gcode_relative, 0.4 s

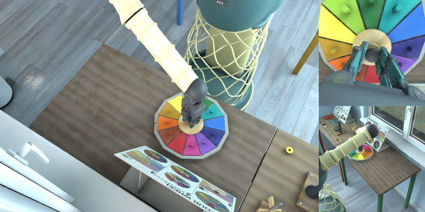R 668 130 869, 1 0 -100, 30 95 0, 31. Camera 1171 336 1977, -39 -28 -88, -53 85 -4

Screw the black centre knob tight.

G91 G1 X-0.1 Y1.2 Z-0.2 A0.1 B-0.2 C-35.2 S0.0
